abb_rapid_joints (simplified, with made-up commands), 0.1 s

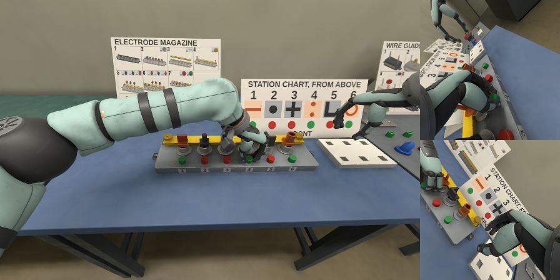R joints 130 106 -88 110 120 -78 44, 563 -351 138, 0 0 -100, 98 21 0, 31, tips 12 17 105, 18 61 105, 4 61 105. L joints 117 30 -73 78 120 -67 10, 568 -135 42, 0 0 -100, -17 98 0, 14, tips 13 -26 105, 18 -51 106, 4 -53 105. Torso joints 74. Base. Head -3 18. Camera 292 -7 345, 76 -5 -65, -5 -100 2
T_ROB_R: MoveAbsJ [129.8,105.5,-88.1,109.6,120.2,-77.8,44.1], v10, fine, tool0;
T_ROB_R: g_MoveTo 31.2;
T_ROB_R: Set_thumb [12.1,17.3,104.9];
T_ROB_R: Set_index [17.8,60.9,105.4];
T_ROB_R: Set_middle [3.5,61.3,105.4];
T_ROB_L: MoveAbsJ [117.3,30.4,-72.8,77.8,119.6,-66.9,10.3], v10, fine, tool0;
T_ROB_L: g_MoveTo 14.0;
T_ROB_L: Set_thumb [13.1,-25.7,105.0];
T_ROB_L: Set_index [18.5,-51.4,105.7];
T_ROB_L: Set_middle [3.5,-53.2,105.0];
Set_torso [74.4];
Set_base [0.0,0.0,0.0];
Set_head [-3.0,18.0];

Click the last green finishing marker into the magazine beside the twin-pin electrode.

T_ROB_R: MoveAbsJ [129.7,105.5,-88.1,109.6,120.2,-77.8,44.1], v10, fine, tool0;
T_ROB_R: g_MoveTo 31.4;
T_ROB_R: Set_index [17.3,61.4,105.6];
T_ROB_R: Set_middle [3.2,61.5,105.7];
T_ROB_L: MoveAbsJ [117.2,30.3,-72.8,77.6,119.6,-66.9,10.1], v10, fine, tool0;
T_ROB_L: g_MoveTo 16.1;
T_ROB_L: Set_thumb [13.1,-24.3,104.9];
T_ROB_L: Set_index [18.4,-52.0,105.3];
T_ROB_L: Set_middle [3.6,-54.0,104.8];
Set_base [0.0,0.1,0.0];
